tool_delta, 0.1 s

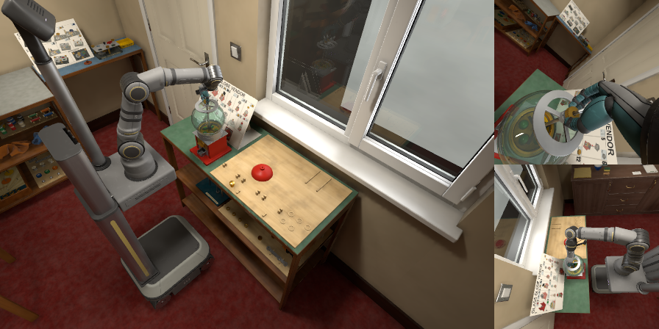R -196 784 1137, 1 100 2, -49 -1 87, 16, tips 12 24 104, 20 52 105, 6 54 105. Base. Camera 1920, 0 74 68, 100 0 0

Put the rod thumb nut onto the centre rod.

R500500500500499573485t501513496i499493498m499493497 B500500500
